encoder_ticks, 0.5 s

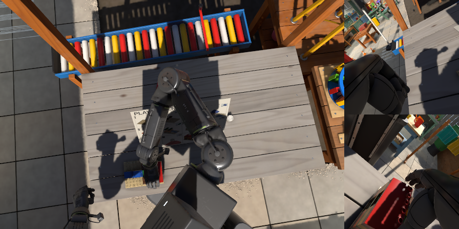R joints 79 31 -120 133 79 -39 -37, 198 -20 855, 1 0 -100, -68 73 0, 81, tips 13 -22 97, 18 100 97, 4 101 99, -10 101 96, -24 97 78. L joints 36 82 -64 138 46 -38 44, 371 195 916, -3 -20 -98, -88 47 -7, 0, tips 18 -37 68, 15 -39 104, 5 -37 62, -9 -34 55, -19 -32 50. Torso joints 746. Base. Camera 198 -124 1933, 9 -15 -98, -81 -59 1
2942,2404,685,3558,2944,1599,1631,81,13,-22,97,18,100,97,4,101,99,-10,101,96,-24,97,78,2460,2977,1319,3623,2568,1617,2548,0,18,-37,68,15,-39,104,5,-37,62,-9,-34,55,-19,-32,50,746,0,0,2048

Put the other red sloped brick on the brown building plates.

3042,2476,791,3465,3272,1494,1406,81,13,-22,97,17,100,97,4,101,99,-11,101,96,-23,98,78,2461,2977,1319,3623,2569,1617,2548,0,18,-37,68,14,-40,105,5,-37,62,-8,-34,55,-19,-32,50,745,0,0,2048
